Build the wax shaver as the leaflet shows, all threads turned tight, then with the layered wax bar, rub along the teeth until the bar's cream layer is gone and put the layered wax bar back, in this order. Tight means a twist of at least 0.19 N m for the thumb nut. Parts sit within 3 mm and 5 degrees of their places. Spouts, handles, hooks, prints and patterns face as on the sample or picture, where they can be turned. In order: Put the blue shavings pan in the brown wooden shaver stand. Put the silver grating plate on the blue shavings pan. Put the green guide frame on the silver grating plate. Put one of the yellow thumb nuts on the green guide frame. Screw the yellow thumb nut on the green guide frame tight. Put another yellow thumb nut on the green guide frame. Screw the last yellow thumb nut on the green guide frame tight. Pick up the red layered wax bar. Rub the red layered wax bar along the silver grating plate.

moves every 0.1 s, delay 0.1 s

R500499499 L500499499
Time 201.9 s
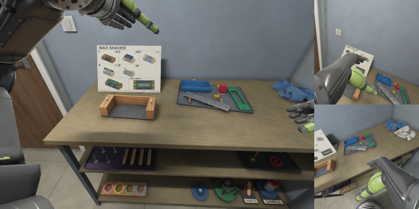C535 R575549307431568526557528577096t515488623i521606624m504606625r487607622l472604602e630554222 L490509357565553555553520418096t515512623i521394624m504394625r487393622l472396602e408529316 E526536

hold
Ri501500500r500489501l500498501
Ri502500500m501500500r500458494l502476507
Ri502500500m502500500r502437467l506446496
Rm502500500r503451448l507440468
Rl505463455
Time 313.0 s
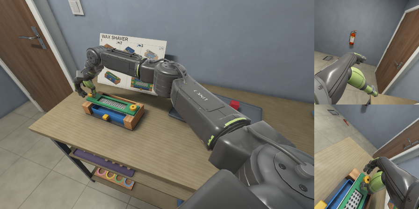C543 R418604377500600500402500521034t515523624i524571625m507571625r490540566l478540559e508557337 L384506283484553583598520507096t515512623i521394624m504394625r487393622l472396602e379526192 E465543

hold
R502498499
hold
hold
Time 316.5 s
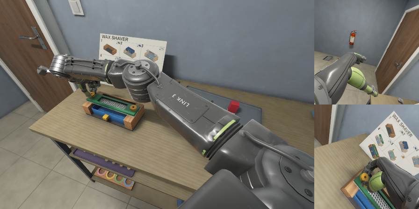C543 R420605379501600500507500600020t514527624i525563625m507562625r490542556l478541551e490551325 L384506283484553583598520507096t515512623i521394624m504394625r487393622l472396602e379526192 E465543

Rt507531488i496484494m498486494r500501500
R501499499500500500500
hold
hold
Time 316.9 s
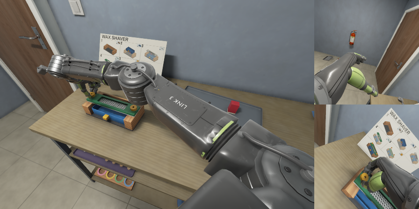C543 R420605379501600500511500599020t515527624i524563626m506562625r490543556l478541551e488551324 L384506283484553583598520507096t515512623i521394624m504394625r487393622l472396602e379526192 E465543

R501497499t504524492i498487496m500491496
R501496500t501508498i500496499m500497499
Rt500499500i500501500m500501500
Rt500497500i500503500m500503500
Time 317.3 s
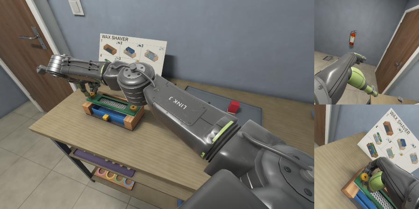C543 R420605379501600500511500599021t515527624i523564626m505562625r490543556l478541551e488551323 L384506283484553583598520506096t515512623i521394624m504394625r487393622l472396602e379526192 E465543

R502496499t500496500i500505500m500505500
Rt500491499i500511499m500513499r500498503l500499504
Rt500494500i500508500r500499503l500499503
Rt500497500m501506500r500498506l501498505
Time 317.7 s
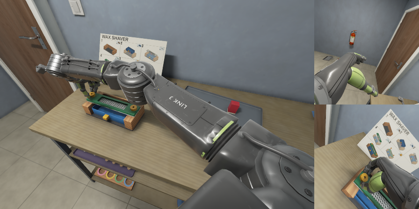C543 R420604379501600500511500599033t515521624i524570626m505569625r490543557l478541552e488550324 L384506283484553583598520507096t515512623i521394624m504394625r487393622l472396602e379526192 E465543

R502500500r500500504l500500503
R502500500500499500500t500501500r500500504l500500503
R502499499500496500500r500500502l500500502e505505505
R502499500500491500500r500500502e512505510
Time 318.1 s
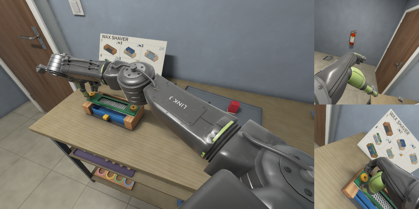C543 R420604379501600500510500599042t515518624i523575626m506575625r490541563l478540557e488551324 L384506283484553583598520507096t515512623i521394624m504394625r487393622l472396602e379526192 E465543

R502499500500486501500l501500501
R502499500500483501500r500500502l501500501
R501498499500483500500r500499501
R501499499500482500500r500499501l500499501
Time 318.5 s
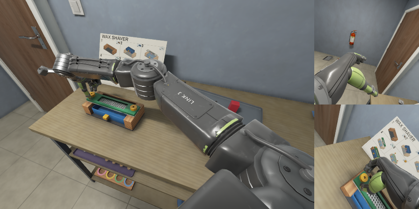C543 R420604379501600500491500600041t515519624i523575626m506575625r490541565l479540558e496551330 L384506283484553583598520506096t515512623i521394624m504394625r487393622l472396602e379526192 E465543

R501499499500482500500
R502500500499482500500
R501500500499482501500
R502500500500482501500
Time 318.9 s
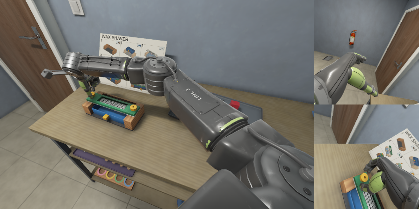C543 R420604379501600500465500594041t515519624i523575626m506575625r490540566l478539559e503552334 L384506283484553583598520507096t515512623i521394624m504394625r487393622l472396602e379526192 E465543

R502499500500482500500
R501499499500482500500
R501499500500483501500
R501499500499482501500
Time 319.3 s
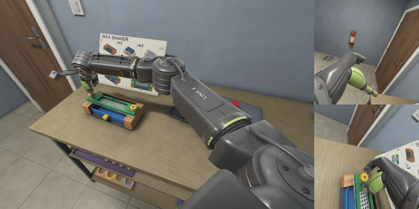C543 R420604379501600500441500581041t515519624i523575626m506575625r490540566l478539559e508553337 L384506283484553583598520506096t515512623i521394624m504394625r487393622l472396602e379526192 E465543

R501499500499482500500
R502500500500482500500
R502500500500482500500
R502500500500483500500
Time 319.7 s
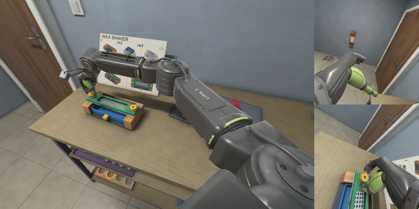C543 R419605379500600499421501561041t515519624i523575626m506575625r490540566l478539559e511556338 L384506283484553583598520507096t515512623i521394624m504394625r487393622l472396602e379526192 E465543

R501499499500482500500
R501499499500482500500
R501500499500482500500
R501500499500485500500
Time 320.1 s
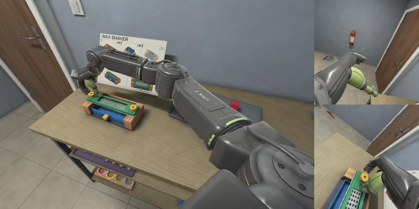C543 R419605379501600499408501539041t515519624i523575626m506575625r490540566l478539559e510558338 L384506283484553583598520507096t515512623i521394624m504394625r487393622l472396602e379526192 E465543

R502499499500489500500
R502499499500493500500
hold
hold
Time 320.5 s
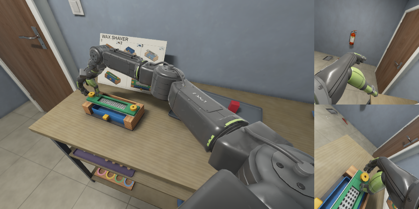C543 R419605379501600499402501521041t515519624i523575626m506575625r490540566l478539559e507559336 L384506283484553583598520507096t515512623i521394624m504394625r487393622l472396602e379526192 E465543

hold
R501498501t500505500i500494500m500495500
hold
Ri500493500m500495500
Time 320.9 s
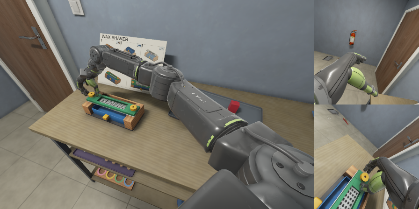C543 R419605379501600499402501521036t515521624i523572626m506572625r490540566l478539559e506559336 L384506283484553583598520507096t515512623i521394624m504394625r487393622l472396602e379526192 E465543

Rt500504500i500493500m500495500
Ri500493499m500495500
Rt500504500i500493499m500495500
Rt500499500i500499500m500495500
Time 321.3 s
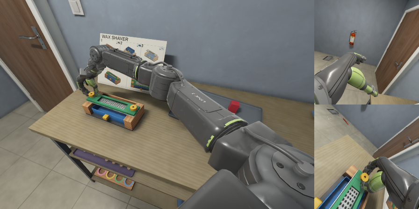C543 R419605379501600499402501521025t515525624i524564626m506565625r490540566l478539559e506559336 L384506283484553583598520507096t515512623i521394624m504394625r487393622l472396602e379526192 E465543

R501499500500502500500i500499500m500495500
R502499500500508500500m500495500
R502499500500515501500m500495500e509496506
R502498500500519501500t500507499i499496499m500498499
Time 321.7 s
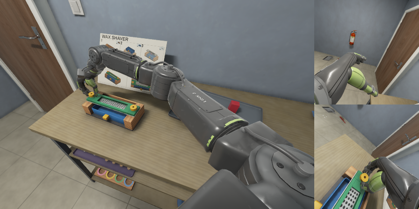C543 R419605379501600499404501529025t515523624i524564626m506561626r490540566l478539559e507559336 L384506283484553583598520507096t515512623i521394624m504394625r487393622l472396602e379526192 E465543

R503499500500520500500t501517496i499491497m499493496r500500498l501501498
R502499499500520500500t502526492i498487496m499489494r500500497
R502498499500520500500r500500497l501501497
R501498500500519500500t503521494i498489497m500490496r500500497
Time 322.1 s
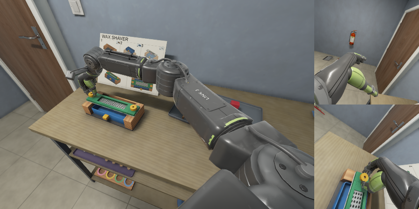C543 R419605379501600499417501556020t514526624i524562625m506560625r490540564l479540557e510556338 L384506283484553583598520507096t515512623i521394624m504394625r487393622l472396602e379526192 E465543

R501498500500519500500i498488496r500500497l500500498
R501498500500520500500i498489496r500500497l500500498
R501498499500520500500r500500497l500500498
R501498499500519500500t504523493i498489496l500501498
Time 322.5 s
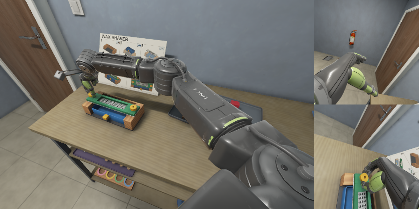C543 R419605380501600499437501578020t514526624i524562625m507560625r490540560l479540555e509554338 L384506283484553583598520507096t515512623i521394624m504394625r487393622l472396602e379526192 E465543

R501498499500519500500t504526491i498487495m499489494r500501497l500501498
R501498499500520500500t504529490i498486495m499488494l500501498e486495492
R501498499500520500500t505531489i498485494m499487493l500501498
R501498499500519500500r499501499
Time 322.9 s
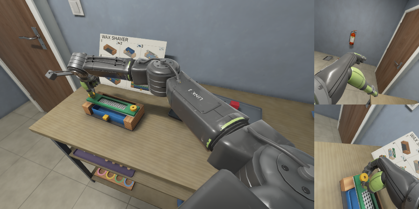C543 R420606379501600499462501593020t514526624i524561625m506560625r490541557l478541552e504554335 L384507283484553583598520507096t515512623i521394624m504394625r487393622l472396602e379527192 E465543

R501498499500519500500
R501498499500520500500
R501498499501519500500r500502499
R501498499501519500500
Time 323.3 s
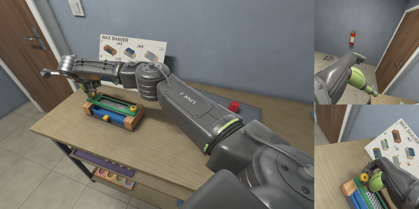C543 R420606380500600499491501600020t513526624i525561625m507560625r490542556l478542551e497554331 L384507283484553583598520507096t515512623i521394624m504394625r487393622l472396602e379526192 E465543

R501498499500518500500
R501498499500511500500
R500498499500504500500
Rt508531489m499487494
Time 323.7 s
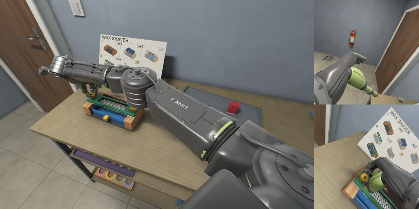C543 R420606380501600500511500599019t513526624i525561625m507560625r490543556l478542551e489554324 L384507283484553583598520507096t515512623i521394624m504394625r487393622l472396602e379526192 E465543

hold
Rt506524492i497489496m499490495
R500497500t501508498i499496499m500497499
R500495500t499499500i500501500m500501500
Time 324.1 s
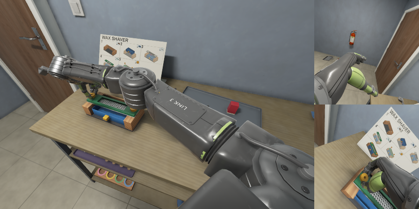C543 R420606380501600500512500599020t514526624i524561625m506560625r490543556l478542551e488554323 L384507283484553583598520507096t515512623i521394624m504394625r487393622l472396602e379526192 E465543

R500495499500500501500t499497500i501503500m500503500
R501496499t500496500i501505500m500505500
Rt502491500i500512500m500514499r500498503l500498504
Rt502494500m500514499r500499503l500499503
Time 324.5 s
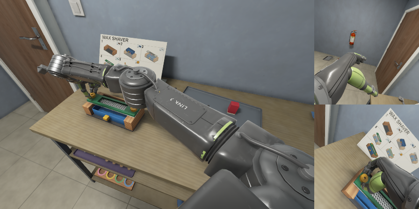C543 R420605380500600500512500599029t513521624i525566625m506565625r490543556l478542551e488554324 L384508283484553583598520507096t515512623i521394624m504394625r487393622l472396602e379526192 E465543

Rt502499500m500508500r500498506l501498505
Rt501502500i499502500r500499503l501500503
R503500499m500499500l500500503
R503500499m500499500r500500502l500500502
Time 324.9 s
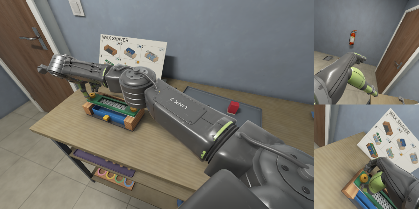C543 R420605380500600500512500599042t515518624i524575625m506576625r490541561l479540556e488554324 L384507283484553583598520507096t515512623i521394624m504394625r487393622l472396602e379526192 E465543

hold
Rr500500502l500500502
Rr500500502
Rr500500502l501500501
R502499499500498500500
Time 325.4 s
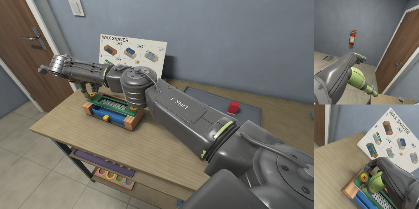C543 R420605379500600500512500599041t515518624i524575625m506575625r490541564l478540559e489554324 L384507283484553583598520506096t515512623i521394624m504394625r487393622l472396602e379526192 E465543

R502499499500495500500r500499501
R502499500500491500500
R502499500500487500500
R501499499500484500500
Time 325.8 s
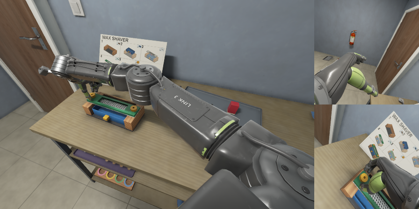C543 R420606379501600500502500600041t515518624i524575625m506575625r490540566l479540559e492554327 L384507283484553583598520507096t515512623i521394624m504394625r487393622l472396602e379526192 E465543

R501499499500482501500
R501499500500481501500
R501499500500482500500
R501499499500482500500
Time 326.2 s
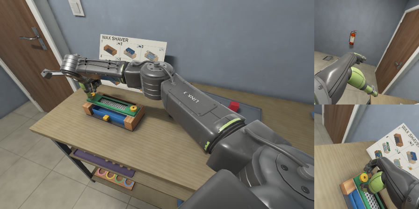C543 R420606379500600500475500597041t515518624i524575625m506575625r490540566l479540559e500554333 L384507283484553583598520506096t515512623i521394624m504394625r487393622l472396602e379526192 E465543

R501498499499482500500
R501498500499482500500e512499506
R501499500500482501500
R501499500500482501500
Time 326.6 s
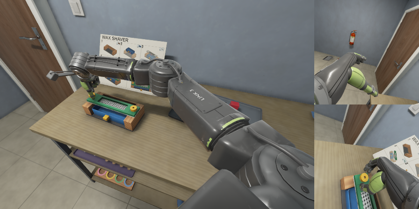C543 R420605379501600499450501586041t515518624i524575625m506575625r490540566l479540559e506554336 L384507283484553583598520507096t515512623i521394624m504394625r487393622l472396602e379526192 E465543

R502499500500482500500
R502499500500482500500
R501499499500482500500
R501500499500482500500
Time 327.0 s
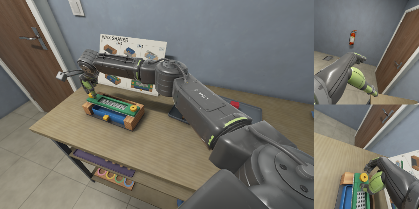C543 R420605379501600499428501569041t515518624i524575625m506575625r490540566l479540559e510556338 L384507283484553583598520506096t515512623i521394624m504394625r487393622l472396602e379526192 E465543

R501500499500482501500
R502499500500482501500
R502499500500482500500
R501499499500482500500
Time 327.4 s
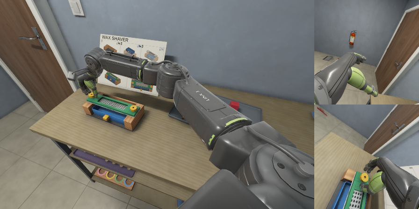C543 R419606379500600499412501547041t515518624i524575625m506575625r490540566l479540559e511558338 L384507283484553583598520507096t515512623i521394624m504394625r487393622l472396602e379526192 E465543

R501499498500482500500
R501499499500485500500
R501500499500489500500
R501500499500493500500
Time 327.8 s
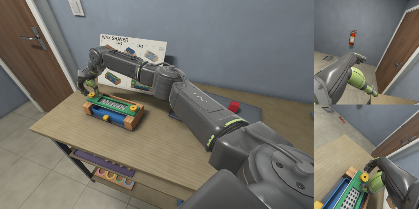C543 R419606379500600499403501525041t515518624i524575625m506575625r490540566l479540559e508560337 L384507283484553583598520507096t515512623i521394624m504394625r487393622l472396602e379526192 E465543

R502499499
hold
hold
hold
hold
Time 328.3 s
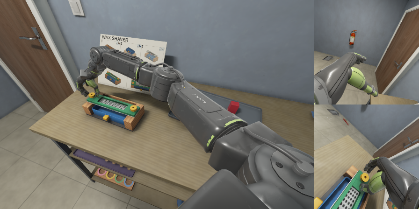C543 R419606379501600499402501521041t515518624i524575625m506575625r490540566l479540559e507560336 L384507283484553583598520507096t515512623i521394624m504394625r487393622l472396602e379526192 E465543

hold
R501498500
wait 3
R501500500t500505500i500495500m500495500
R501501500
Rt500505500i500495500m500495500
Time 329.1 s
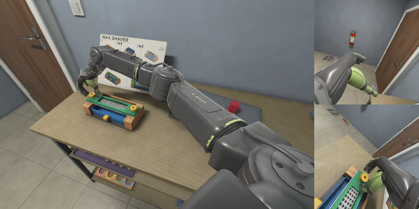C543 R419606379501600499402501521039t515520624i524573625m506574625r490540566l479540559e506560336 L384507283484553583598520507096t515512623i521394624m504394625r487393622l472396602e379526192 E465543

Rt500504500i500495500m500495500
Rt500499500i500496500m500495500
Ri500495500m500495500
Ri500495500m500495500
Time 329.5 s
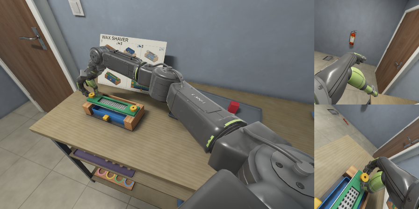C543 R419606379501600499402501521029t515523625i524567625m506567625r490540566l479540559e506560336 L384507283484553583598520507096t515512623i521394624m504394625r487393622l472396602e379526192 E465543

R502499500500501500500i500495500m500495500
R502499500500508500500i500495500m500495500
R502498500500516500500t500502500i500499500m500499500e509494505
R503499500500519500500t501514497i499495498m500495497r500500499l500500499
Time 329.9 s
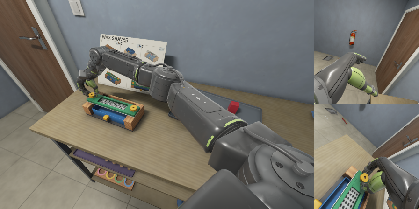C543 R419606379501600499403501526025t515521624i524562626m506562626r490540566l479540559e507560336 L384507283484553583598520507096t515512623i521394624m504394625r487393622l472396602e379526192 E465543

R503499500500519500500t502525493i498490496m499490495r500500497l500500497
R502498500500519500500t503531490i497485494m499485493
R502498500501520500500t502522494i498488496m499489495r500500497l501500497
R502498501501520500500t502520494i498490496r500500497
